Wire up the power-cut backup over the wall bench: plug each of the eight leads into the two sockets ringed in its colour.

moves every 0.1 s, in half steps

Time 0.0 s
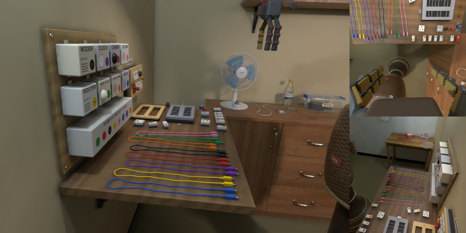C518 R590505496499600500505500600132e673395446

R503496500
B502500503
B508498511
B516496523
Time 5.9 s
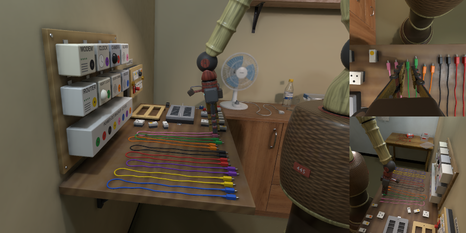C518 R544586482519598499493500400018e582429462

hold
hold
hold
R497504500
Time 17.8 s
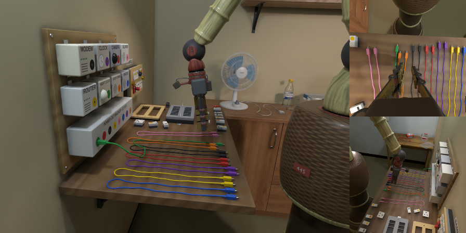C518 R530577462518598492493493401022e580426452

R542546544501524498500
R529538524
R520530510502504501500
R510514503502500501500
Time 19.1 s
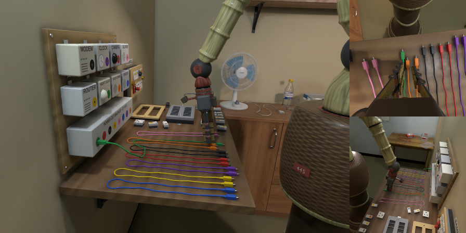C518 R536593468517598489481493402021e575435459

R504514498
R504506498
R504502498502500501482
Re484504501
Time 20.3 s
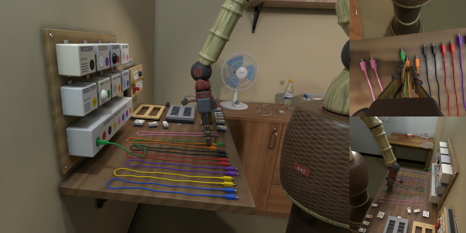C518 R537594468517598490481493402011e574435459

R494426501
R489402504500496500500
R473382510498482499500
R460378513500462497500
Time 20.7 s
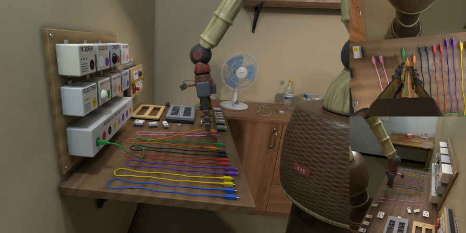C518 R534576469517598491486493401011e582425456

R452392514502440497500
R451414516501424498500
R454436515501416498500
R457450518503412500500
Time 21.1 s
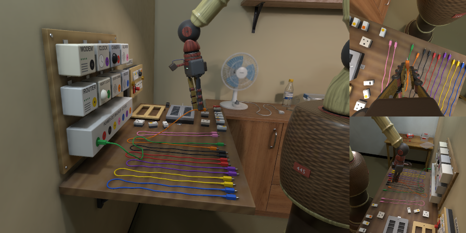C518 R523558472520598501534494406011e584419452

R461462516502412501500
R462470514502412501500
R464478515502412501500
R462482514502410501500
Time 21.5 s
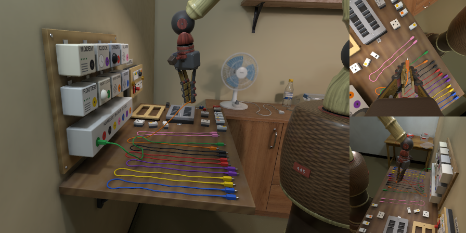C518 R515552475515598514583495445011e584418449

R462486514500410503500
R464492515500412503500
R465498514500412503500
R465500514500412503500
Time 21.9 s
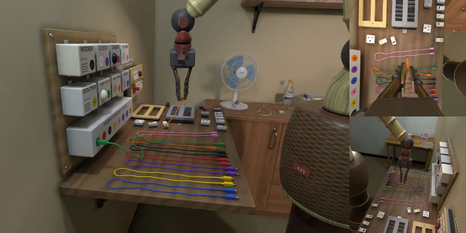C518 R507551479502598520600497506011e585417448

R463504512499412504500
R462508514498412503500
R462514514499412502500
R458518516499410502500
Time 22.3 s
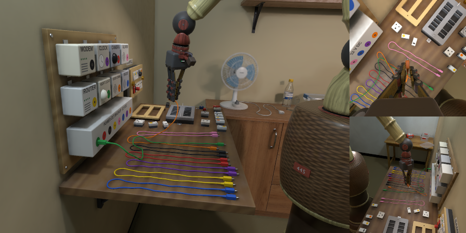C518 R498553482489598516577498563011e584418451

R452526517499410502500
R444530518498414503500
R431540518498424503500
R421544518499436502500
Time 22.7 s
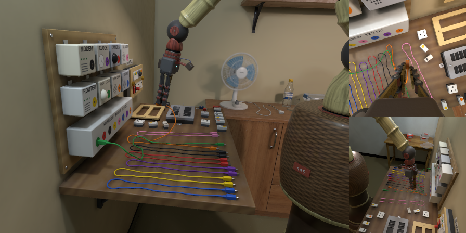C518 R486560486481598505528500596011e576426458

R422544517499460502500
R429532512500484503500
R448518506
R466508502
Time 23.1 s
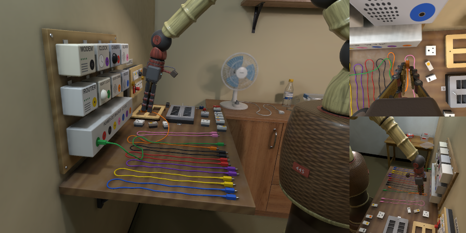C518 R471569489481598502510500599011e565438462

R484500501
hold
hold
hold
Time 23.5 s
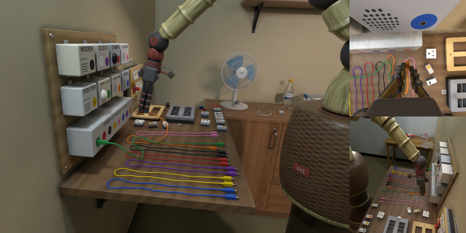C518 R468569489480598502510500599011e564439462

hold
R484494501500498500500
R469494504502496501500
R469494504
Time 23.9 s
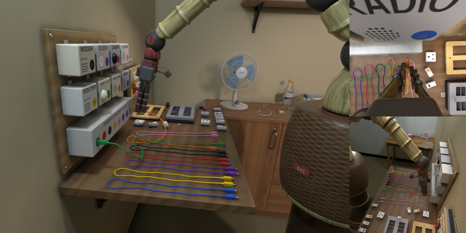C518 R464569490480598502509500600011e562441462

R479498502500498503500
R482494501
R482492501499500504500
R473492502500500507500
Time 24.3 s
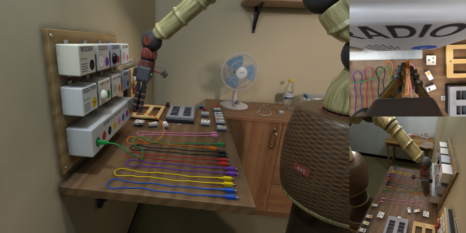C518 R461569490479598501508500600011e560444463

R470494503
R470494503501500508500
R470492503
R468494503
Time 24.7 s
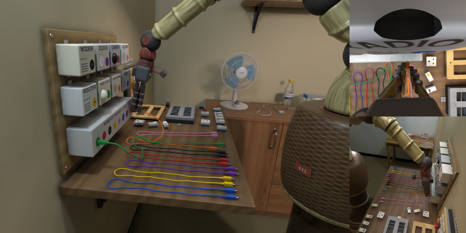C518 R460569490479598501508501600011e558447463

R470494503
R484494501502500507500
R498494499502500504500
R506494499502500501500
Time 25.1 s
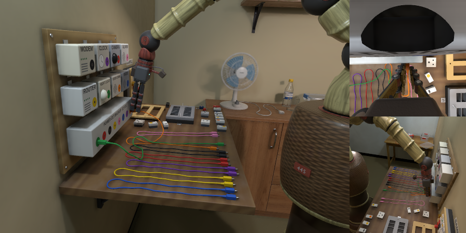C518 R459569490479598502508500600011e558446463

R511496498500500500500
hold
hold
R511496498500500500510
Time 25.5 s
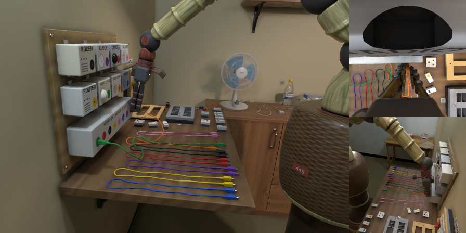C518 R459569490479598502508500600011e560445463

R511496498498500499507
hold
hold
R511496498501500498500
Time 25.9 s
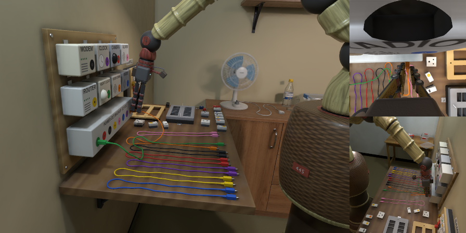C518 R460569490479598501508501600017e560444463

hold
hold
hold
hold
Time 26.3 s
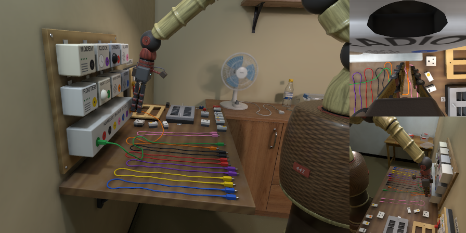C518 R460569490479598502508500600018e560444463

R508478499
R517458498500502500500
R531440496500514500500
R546438495500530500500
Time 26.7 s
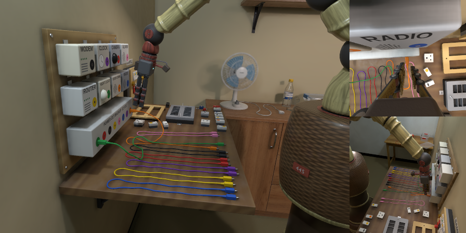C518 R464561490479598503515500599018e563439462

R558446496500552500500
R565460496500570500500
R565476496501580498500
R565484496501582498500
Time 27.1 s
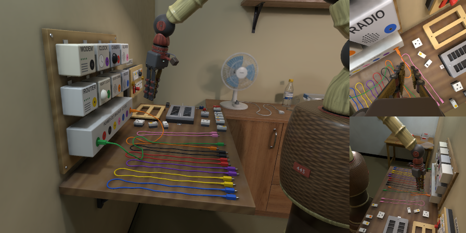C518 R477554489483598513560500580018e572428457

R564492498500582497500
R566496499498582499500
R570500500500582500500
R570502500501582498500
